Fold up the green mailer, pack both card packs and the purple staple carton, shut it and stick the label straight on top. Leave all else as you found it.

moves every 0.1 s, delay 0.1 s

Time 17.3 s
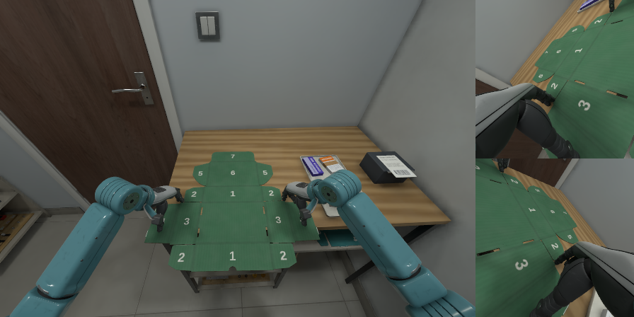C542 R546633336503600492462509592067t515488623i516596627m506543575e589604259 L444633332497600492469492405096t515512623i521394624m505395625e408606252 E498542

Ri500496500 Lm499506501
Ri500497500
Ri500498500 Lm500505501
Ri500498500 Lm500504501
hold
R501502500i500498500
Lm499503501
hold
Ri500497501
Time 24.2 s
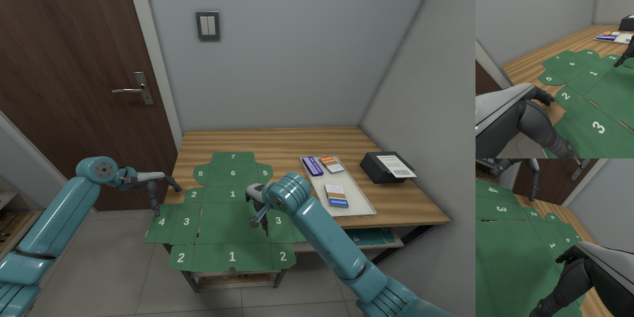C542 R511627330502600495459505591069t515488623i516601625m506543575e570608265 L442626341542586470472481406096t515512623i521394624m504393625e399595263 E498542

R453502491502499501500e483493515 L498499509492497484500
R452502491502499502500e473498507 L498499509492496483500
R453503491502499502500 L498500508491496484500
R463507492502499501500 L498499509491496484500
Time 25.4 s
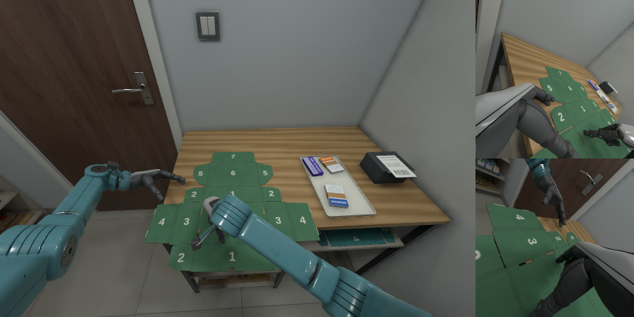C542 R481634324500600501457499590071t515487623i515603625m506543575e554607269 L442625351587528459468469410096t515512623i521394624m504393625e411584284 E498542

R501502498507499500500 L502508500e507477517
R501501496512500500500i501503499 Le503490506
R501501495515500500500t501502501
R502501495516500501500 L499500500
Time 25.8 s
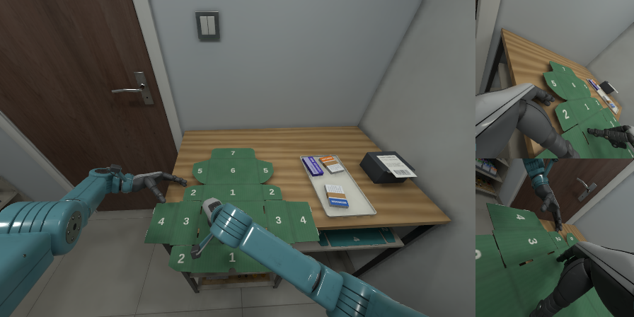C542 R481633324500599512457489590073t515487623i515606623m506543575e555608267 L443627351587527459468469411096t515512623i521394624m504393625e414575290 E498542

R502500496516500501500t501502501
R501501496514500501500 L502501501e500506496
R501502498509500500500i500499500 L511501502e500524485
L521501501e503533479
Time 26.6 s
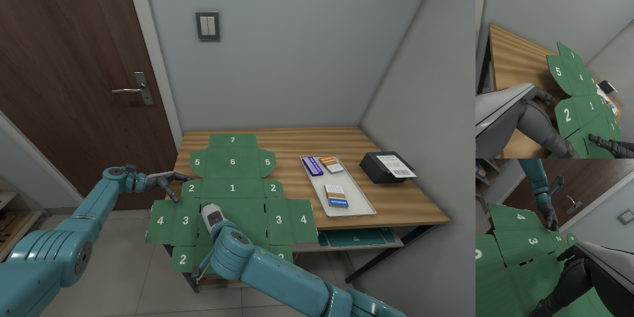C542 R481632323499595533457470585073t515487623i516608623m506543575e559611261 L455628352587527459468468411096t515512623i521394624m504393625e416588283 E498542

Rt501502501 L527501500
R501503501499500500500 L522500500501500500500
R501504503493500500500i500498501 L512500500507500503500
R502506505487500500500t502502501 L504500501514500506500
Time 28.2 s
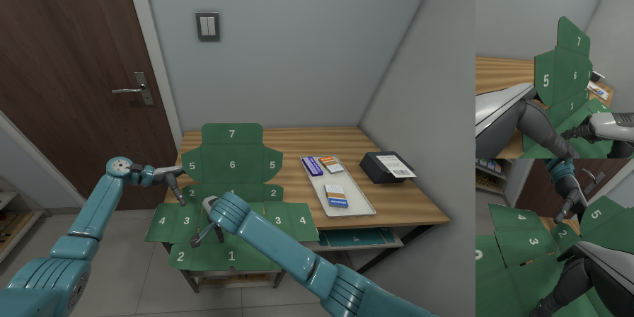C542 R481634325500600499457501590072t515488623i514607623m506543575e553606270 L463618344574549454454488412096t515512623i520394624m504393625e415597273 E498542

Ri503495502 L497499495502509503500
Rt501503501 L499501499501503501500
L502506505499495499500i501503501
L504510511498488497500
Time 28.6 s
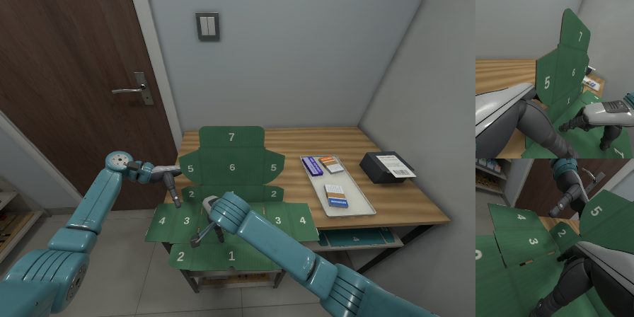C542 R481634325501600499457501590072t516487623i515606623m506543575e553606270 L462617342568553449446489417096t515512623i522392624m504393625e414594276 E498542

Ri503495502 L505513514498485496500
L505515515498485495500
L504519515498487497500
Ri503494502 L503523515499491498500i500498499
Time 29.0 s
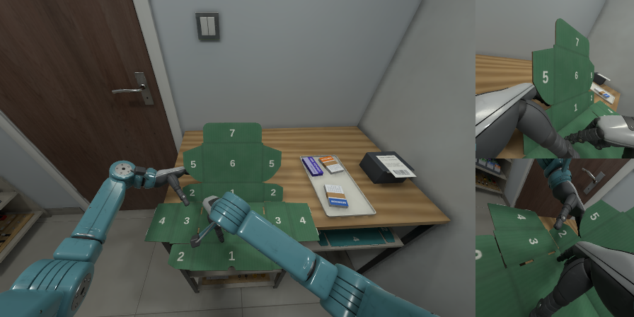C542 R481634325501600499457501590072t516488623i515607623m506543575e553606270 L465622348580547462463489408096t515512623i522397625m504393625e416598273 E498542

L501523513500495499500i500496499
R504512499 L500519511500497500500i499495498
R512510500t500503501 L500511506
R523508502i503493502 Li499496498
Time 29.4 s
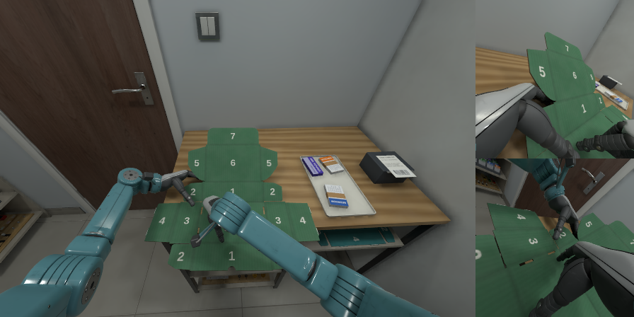C542 R481634325500600499457501590072t517488623i516607623m506543575e553606270 L466630352583546467468489406096t515512623i522396625m504393625e420597275 E498542

R531507504496501497500i500492502 L500501501500499500500i500495498
R533505505t497502500i500491502 Li500497499
R533504505496501497500i497489503
R532502505t498501500i496488503
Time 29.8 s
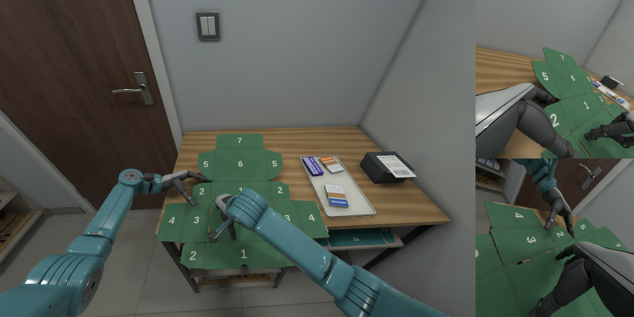C542 R492634327501600497457503590070t516490624i520607623m506543575e560607269 L466630352583546468469489406096t515512623i521395624m504393625e421597275 E498542

R532501505497502498500t499498499i495487503 Li500499500
R532501505497502498500t500497499i497487503
R531500505i497489502
R531499505497501498500
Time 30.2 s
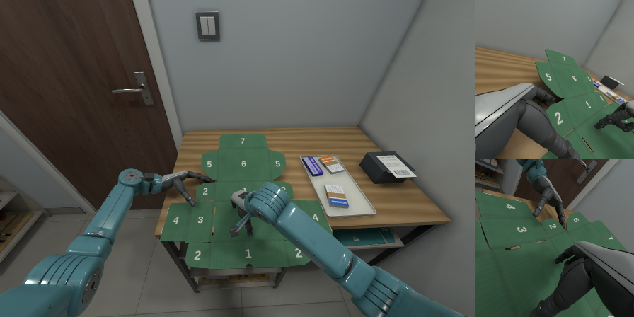C542 R504633329502600496458505591066t515489623i517597626m506543575e569606269 L466630352583546468469489405096t515512623i521394624m504393625e421597275 E498542

R531498505i498494501
R528498505498501498500
R517498503499501499500i500499500
Ri500504499
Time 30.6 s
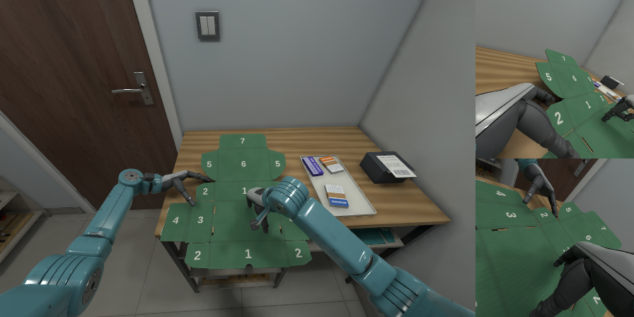C542 R515632330503600493459507591064t515488623i515590627m506543575e576605268 L466630352583546468469489405096t515512623i521394624m504393625e420597275 E498542

R501500500i500513498
Ri500514497
Ri501510498
hold
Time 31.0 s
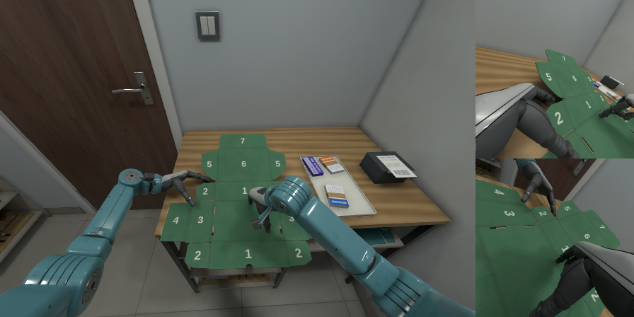C542 R516632330503600493460508591070t515488623i515603624m506543575e578605268 L466630352583546468469489405096t515512623i521394624m504393625e420597275 E498542

hold
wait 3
R511498502
R523496504499501500500
R529496506
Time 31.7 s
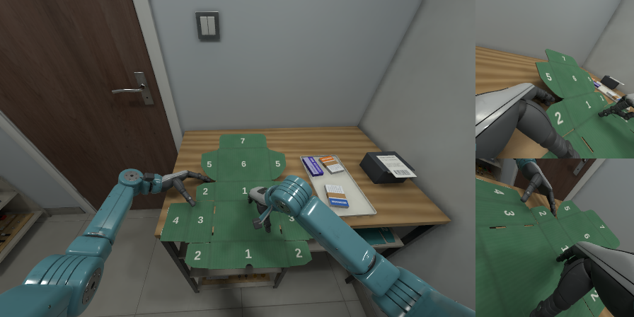C542 R517631331503600493460508591071t515488623i516605624m506543575e579604268 L466630352583546468469489405096t515512623i521394624m504393625e421597275 E498542

R528496505
R527496505499500499500
R527495505
R528496506499501500500
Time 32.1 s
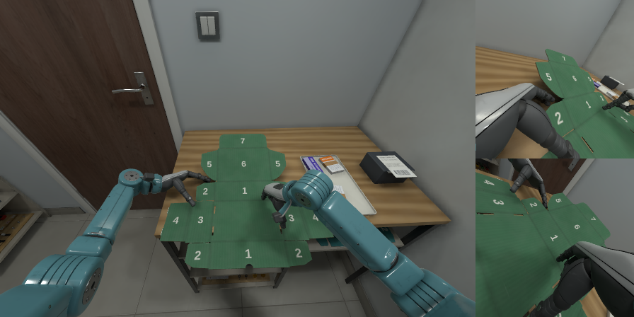C542 R529630333504600492461509591071t515488623i516605624m506543575e586602266 L466630352583546468469489405096t515512623i521394624m504393625e421597275 E498542

R528496505
R527496505500501499500
R523496504501499498500
R506498500504494497500
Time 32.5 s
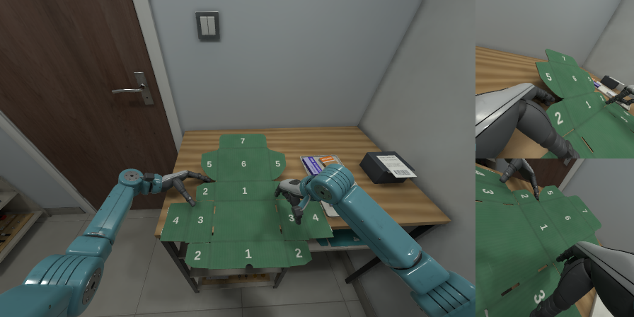C542 R541628335504600491462510592071t515488623i516605624m506543575e594599265 L466630352583546468469489405096t515512623i521394624m504393625e420597275 E498542

R487500496508489495500
R475501493511487494500
R472502493512486493500
R471502492512485493500
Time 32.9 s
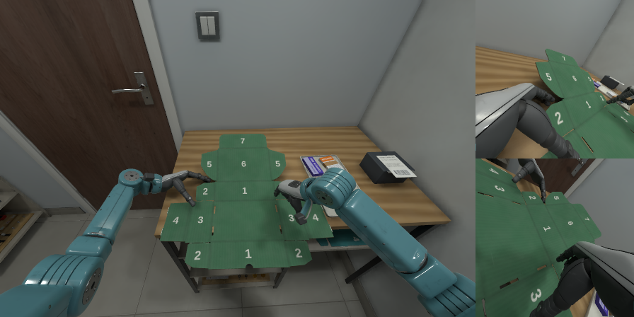C542 R538627334511599502450503587071t515488623i516605624m506543575e595599264 L466630352583546468469489405096t515512623i521394624m504393625e421597275 E498542

R471502492512485494500
R471502492512486494500
R472502492511486494500
R472502492511485493500
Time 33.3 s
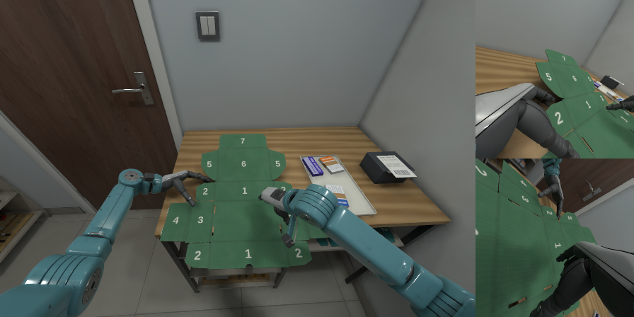C542 R527628332518596522433495574071t515488623i516605624m506543575e591602263 L466630352583546468469489405096t515512623i521394624m504393625e421597275 E498542

R472502492512485493500
R472503492512486494500e493502502
R473503492511486494500e493502503
R473503493511485494500
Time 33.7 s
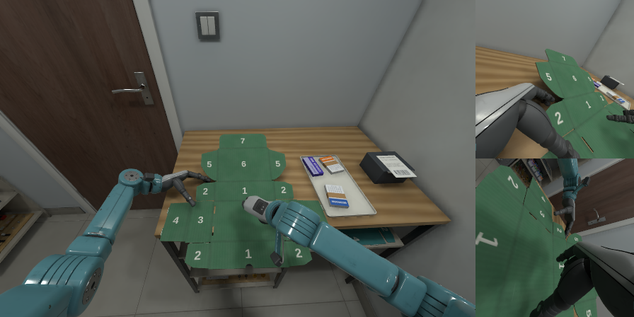C542 R515629329520588542419491557071t515488623i516605624m506543575e588603264 L466630352583546468469489405096t515512623i521394624m504393625e421597275 E498542

R472503492512485494500
R473503492512486494500
R473503492511486494500
R473503493511485493500
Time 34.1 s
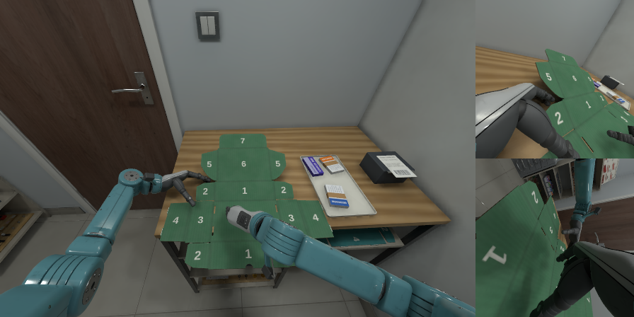C542 R503629327517578560408492538071t515488623i516605624m506543575e584604264 L466630352583546468469489405096t515512623i521394624m504393625e421597275 E498542

R473503493512485493500
R473503493512486494500
R475505493511486494500
R482512495508490496500
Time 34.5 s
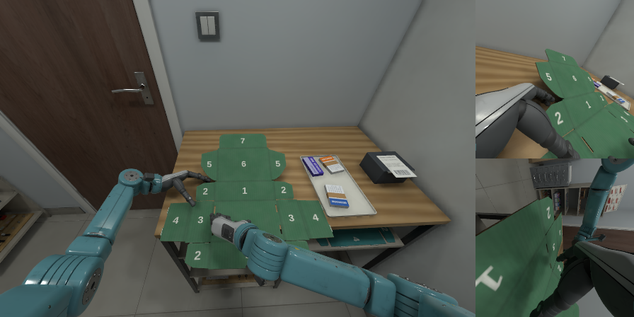C542 R492630325510565575401497516071t515488623i516605624m506543575e579605266 L466630352583546468469489405096t515512623i521394624m504393625e421597275 E498542

R490518498504494498500
R497519499
R500516499
R501513499
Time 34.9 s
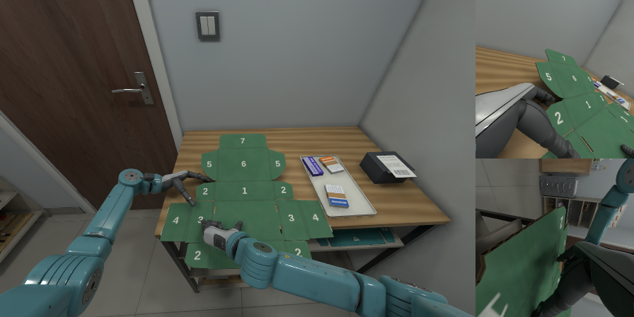C542 R486635324505558581400500506072t513487622i514605624m506543575e577606265 L466630352583546468469489405096t515512623i521394624m504393625e420597275 E498542

Rt506502501i504502500
Rt509502501i506502500
Rt510502502i507502500
Rt512502502i508502501
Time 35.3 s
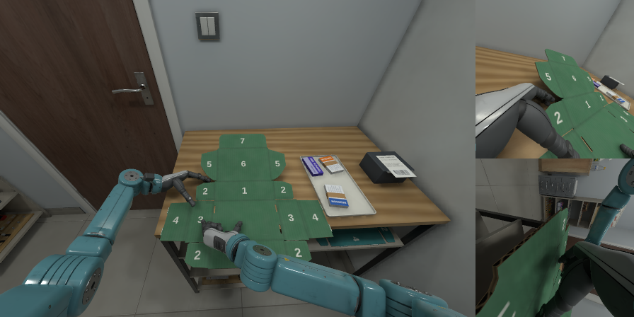C542 R486636324505557582400499506072t508487622i511605623m506543575e577607265 L466630353583546468469489405096t515512623i521394624m504393625e420597275 E498542

Rt513503502i509502500
R502510501t514504502i510503500
Rt514504501 L499501502
Rt515504501i510502500
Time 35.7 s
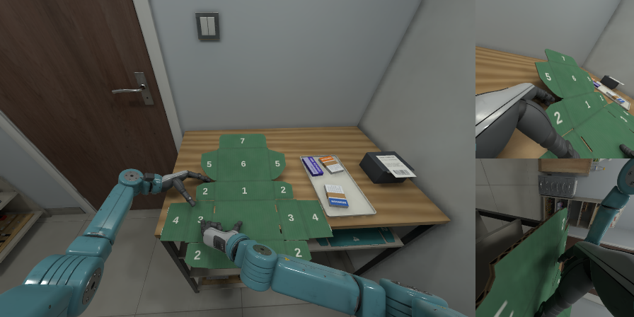C542 R486636324504557582400499506073t511486622i512605623m506543575e577607265 L466630353583546468469489405096t515512623i521394624m504393625e420597275 E498542

Ri510502500
Rt516505502
Rt514506502i511502500
hold
Rt514507501
Rt514507502
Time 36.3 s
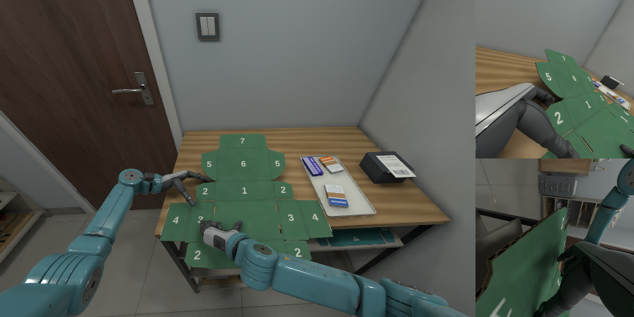C542 R486635324504557582400498506073t512486622i514606623m506543575e577607265 L466630353583546468469489405096t515512623i521394624m504393625e420597276 E498542

Rt511506502i511500501
Rt513505501i510498501
Rt507506501i510496502
Rt510505501i510495502
Rt509505501i510493503
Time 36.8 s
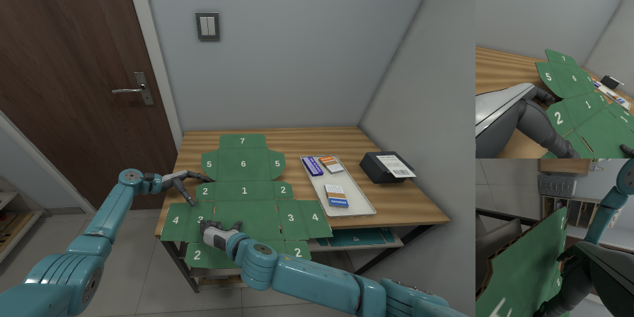C542 R485635324503557582400498506073t512486621i515605623m506543575e577607265 L466630353583546468469489405096t515512623i521394624m504393625e420597275 E498542

Rt504506501i510492503
Rt508506502i510490504
Rt507506502i510489504
Rt506506502i510488503
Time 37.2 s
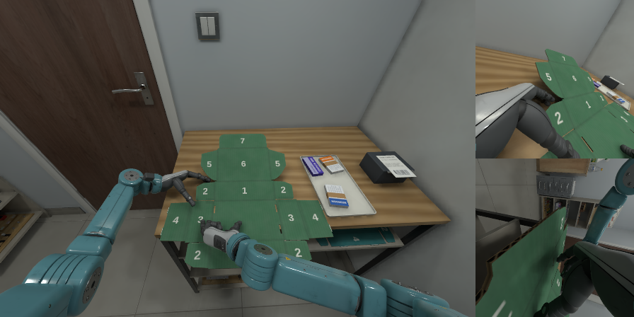C542 R485635324503557582400497505072t511487621i515604624m506543575e577607265 L466630353583546468469489405096t515512623i521394624m504393625e420597275 E498542

Rt508505502i510488503
Ri510488503
Rt508505502i509487504
hold
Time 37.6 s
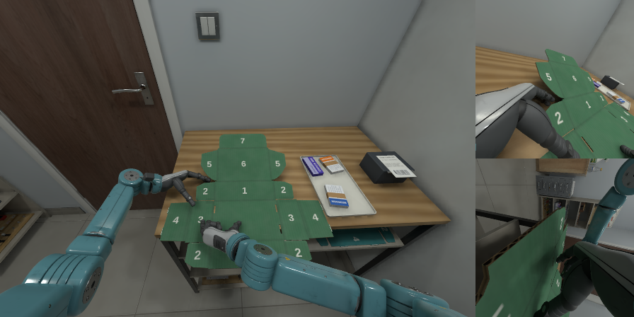C542 R485635324502557582400496505071t511487621i515602624m506543575e577607265 L466630353583546468469489405096t515512623i521394624m504393625e420597275 E498542

hold
Ri510487503
hold
Ri510488503
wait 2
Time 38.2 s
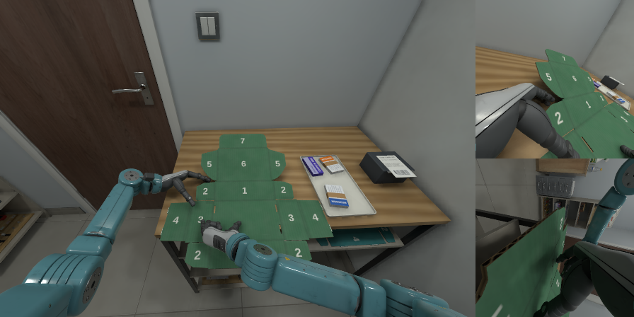C542 R485635324502557582400496505071t511487621i515602625m506543575e577607265 L466630353583546468469489405096t515512623i521394624m504393625e421597275 E498542

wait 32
R503513499
R499510499
R494507499i509488503
R487507498
R483508498
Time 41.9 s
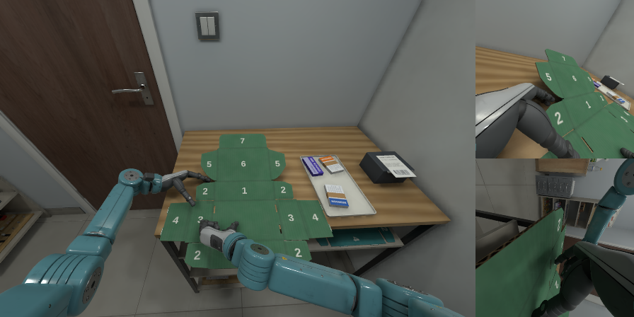C542 R483634324503557582400497506065t515489622i517594627m506543575e575607265 L466630353583546468469489405096t515512623i521394624m504393625e420597275 E498542

R481510498t502503501
R482511498t503502500i507507499e481500505
R488511498i507511499
R496511498t504501500i507513499
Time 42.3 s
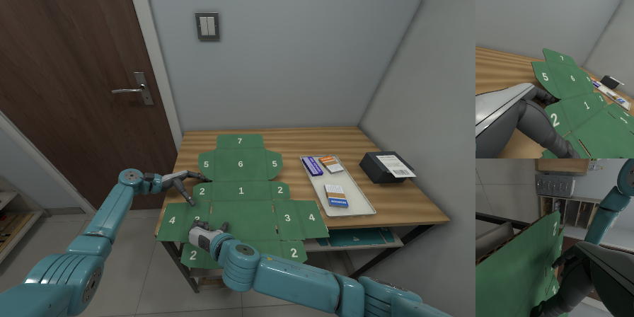C542 R475634323503557582400497506058t516491622i517584627m506543575e568608266 L465630353583546468469489405096t515512623i521394624m504393625e420597275 E498542

Rt506502501i507512499
Rt504501500i507511498
Ri506511498
Ri506511499 Li501500500
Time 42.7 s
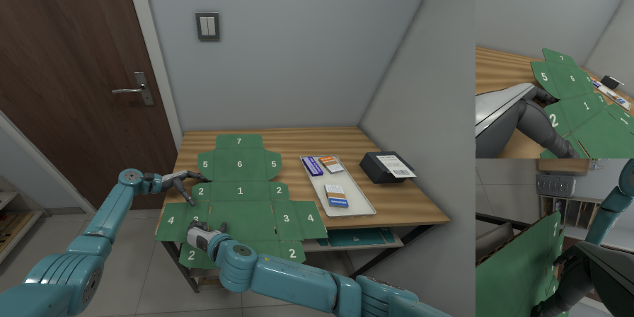C542 R475634323504557582400498506059t516492623i517590627m506543575e567608267 L465630353583546468469489405096t515512623i521394624m504393625e420597275 E498542

Rt504500500i506510499
Li501500500
Ri506506498
hold
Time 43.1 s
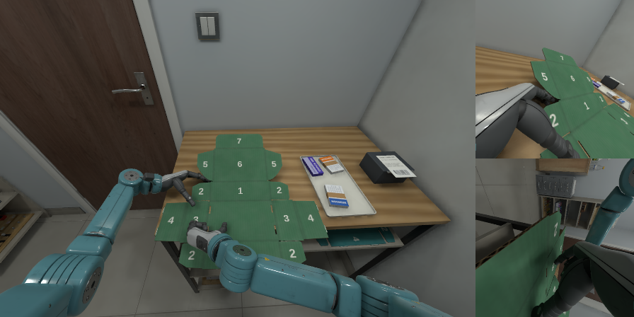C542 R475634323504557582400498506062t515492622i517595626m506543575e567608267 L465630353583546468469489405096t515512623i521395624m504393625e420597275 E498542

Ri505506499
hold
Ri505504500
Ri505503500
hold
Ri505502500
Li500499499
Ri505502500
Ri505501500
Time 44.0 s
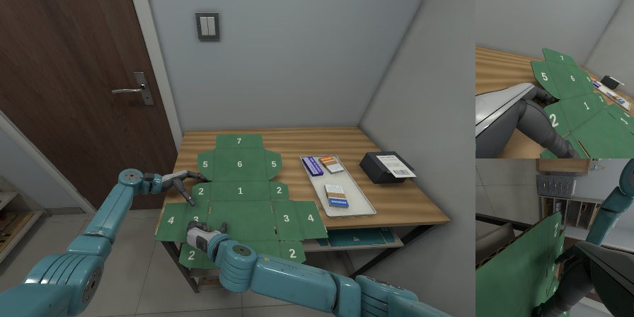C542 R475634323504557582400498506063t514492622i516596626m506543575e567608267 L465630353583546468469489405096t515512623i521395624m504393625e420597275 E498542

Li501501500
Li501503501
Ri505500501 Li500504501
Ri504499501 Li500505502
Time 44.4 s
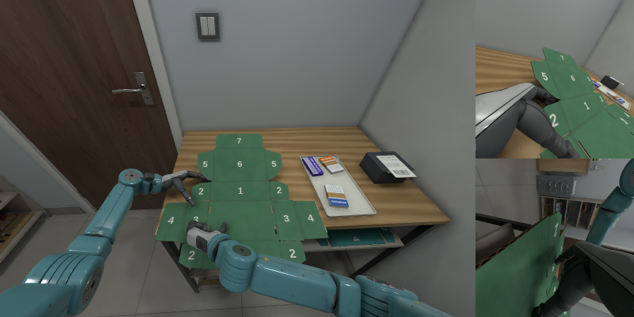C542 R475634323504557582400498506063t514491622i516596625m506543575e567608267 L466630353583546468469489405096t515512623i521396624m504393625e420597275 E498542

Li500506502
Li500506502
Li500499500
Li500493499
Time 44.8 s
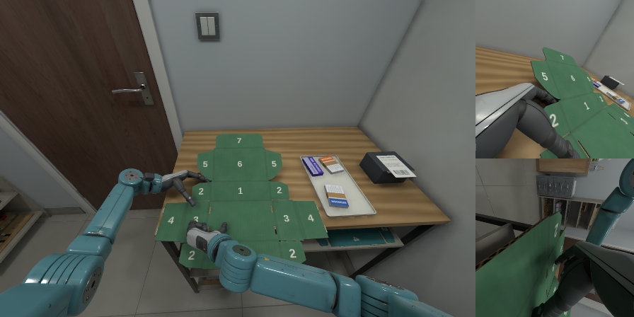C542 R475634323504558582400498506063t514491622i515596626m506543575e567608267 L466630353583546468469489405096t515512623i521403626m504393625e420597275 E498542

Ri505499501 Li500492498
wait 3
Ri505500500
hold
Ri505501500
hold
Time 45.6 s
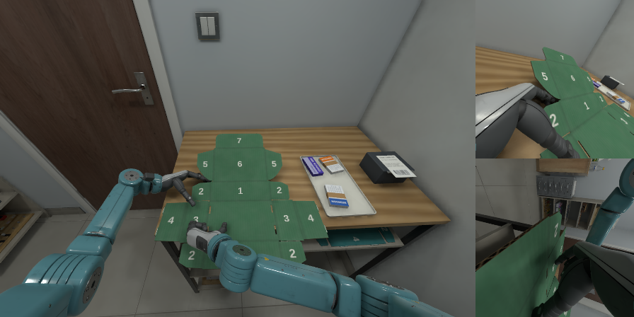C542 R475634323504558582400498506063t514491622i515596626m506543575e567608267 L466630353583546468469489405096t515512623i521395624m504393625e420597275 E498542

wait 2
R503500500 L507502503
R507492501 L514503504
R517492502 L517502505
R527496504500500499500t499498501i500501500 L515502503
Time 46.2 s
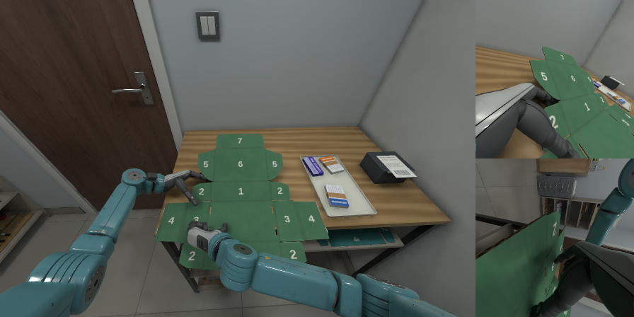C542 R476633323504559581400499506063t518492622i519597626m506543575e568607267 L468631353583546468469489405096t515512623i521395624m505393625e422597276 E498542

R533501505t496497501i496507498 L510502502m499500500
R532503505t497497501i496508498
R526507504t498498500i497507498
R519512503 Lm498500500
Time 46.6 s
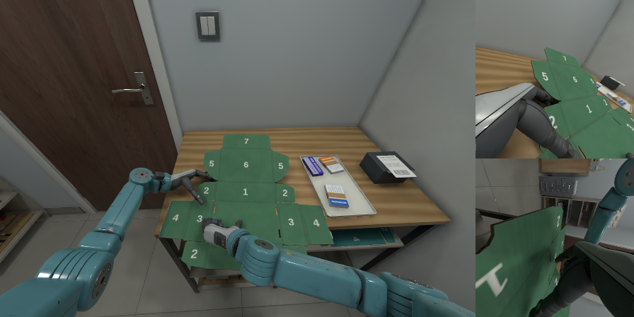C542 R488633324505559581400500506069t516489623i517603625m506543575e579605267 L472631355583546468469489405096t515512623i521395624m505394625e425597277 E498542

R510514502
R504515501
Ri501498501 Lm498500500
R503511501t506500500i503498501
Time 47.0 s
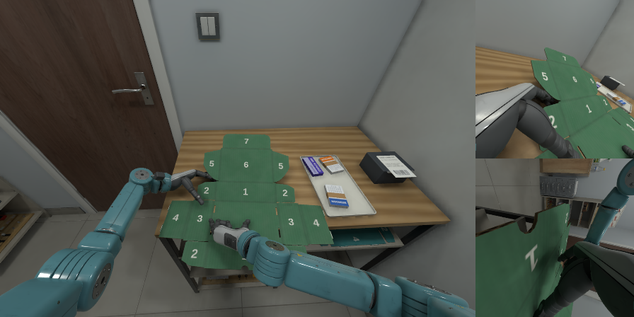C542 R492636325504558581400499505072t511488623i513607623m506543575e583605265 L473631355583546468469489405096t515512623i521394624m505393625e425597277 E498542

R503510502t508500501i505498502
Rt510500501i506497502
Rt512500501i507497502
Rt513500501i508497502 L500496498m498501500
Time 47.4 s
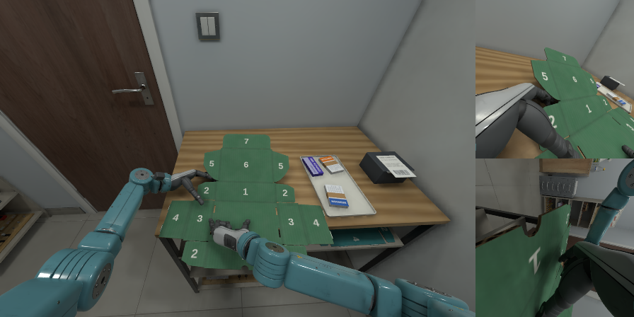C542 R492636325504557582400499505073t509488622i511607623m506543575e583605264 L472631355583546468469489405096t515512623i521394624m505393625e425597277 E498542

Rt514500501i508496502 L500485494i500499500m497501500
Rt514501501i508496502 L499475489500503501500m499501500
Rt515501501i508496503 L497472485500507501500m501500500
Rt515501501i508495503 L496475483500512501500
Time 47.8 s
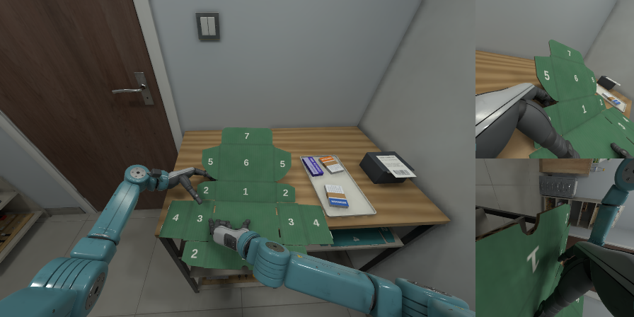C542 R492636325504557582400499505073t511487622i513607623m506543575e583605264 L472626352582546467468489406096t515512623i521394624m502394625e422599274 E498542

Rt516501501i509495503 L495482484501516502500i501500500
Rt516502501 L495489487503517504500m501500500
Rt516502501i508495502 L496496491504517506500
Rt517502501 L497500493506517507500i502502501
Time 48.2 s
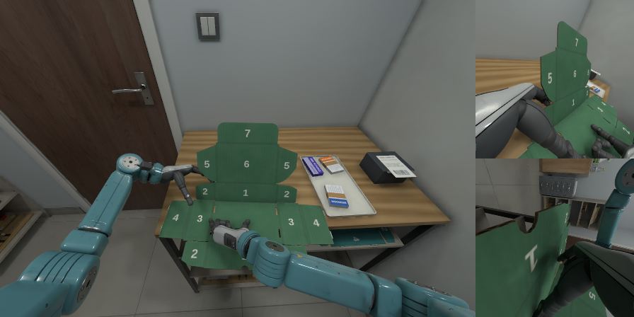C542 R492635325504557582400499505073t513487622i515607623m506543575e583605264 L469618344570551451449489415096t515512623i520392623m504394625e419596276 E498542

Ri508494503 L497503495507516507500i502504502
Rt517503501 L498504495508516508500
Rt517503501 L498505496509515508500i501507502
L499506496510515508500i501508503
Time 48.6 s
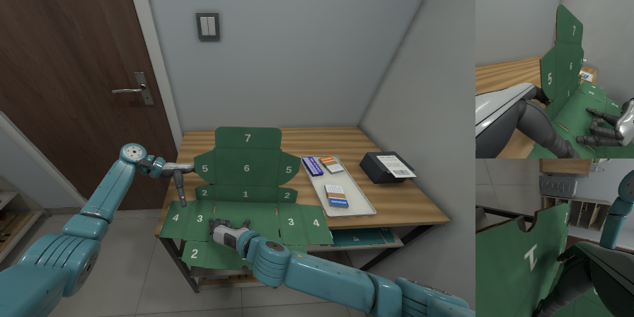C542 R492635325504557582400499505073t513487623i515607623m506543575e583605265 L468618342553564443432491427096t515512623i522390623m504394625e419591281 E498542

Rt517503501 L499507496510514508500i500508503
Rt518503501 L499507496511513508500i500507503
Rt518504501i507493503 L499507496513512507500i500507502
L500506496514512507500i500507502
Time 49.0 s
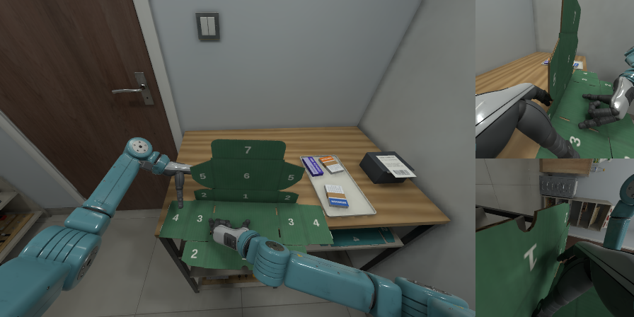C542 R492635325504557582400499505073t514487623i515607623m506543575e583605265 L466621340535577447420494440096t515512623i522393624m504394625e419588284 E498542

Rt518504501 L500506495514512507500
Rt518504501i507493503 L501505493514511507500
Rt519505501 L501505491515510506500
Ri507493503 L501507488515509506500i500504501e487509485
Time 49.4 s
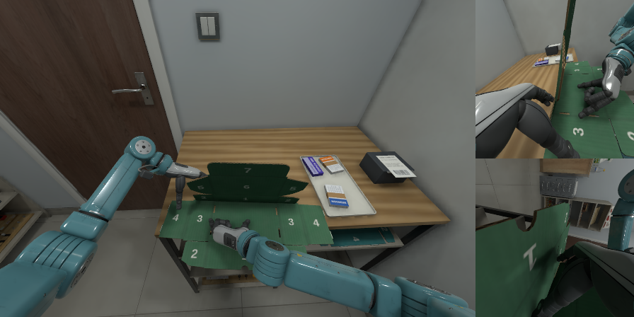C542 R492635326504557582400499505073t514487623i516606624m506543575e583605265 L466622338520590460412498452096t515512623i521396624m504394625e417590282 E498542

L501511484514508506500
L501516482512508505500
L501520483509507504500i500504501
Rt519506501 L501518487506505503500i500505501
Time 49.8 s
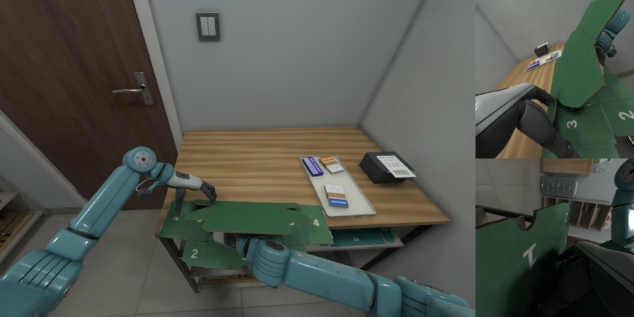C542 R492635326504557582400499505073t515487623i516606624m506543575e583605265 L466626333511597478408501462096t515512623i520396624m504394625e412594275 E498542

Ri506492503 L501515491502503503500i502507502
L501509498497501502500i503510503
L501499506491499501500i503513504
L500494514488496500500i504514504
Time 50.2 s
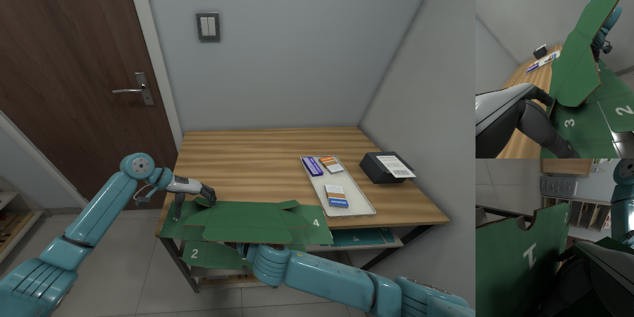C542 R492635326503557582400499505073t515487623i516606624m506543575e583604265 L466627332512597481407504463096t515512623i518395624m504394625e410596271 E498542

Rt519507502 L499492518487494499500i504513503
L499493517486493497500i503509502
L499496513485493496500i502504501
L499499509485491495500
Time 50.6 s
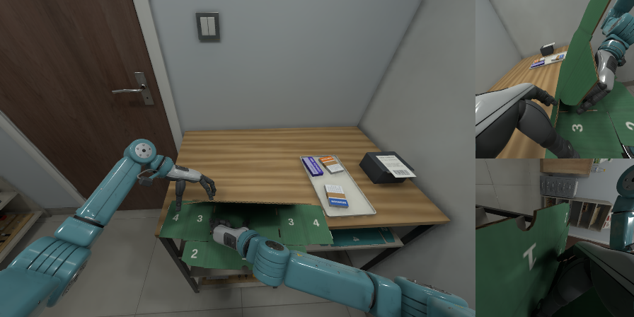C542 R492635326504557582400499505073t515487623i516606624m506543575e583605265 L466623338518591464411499454096t515512623i522407627m504394625e415591279 E498542

Rt520507501i506491503 L499501507486490495500i500501500
L500502506486490494500i499500500
L501502505487490494500i499499499
L500502505487489494500
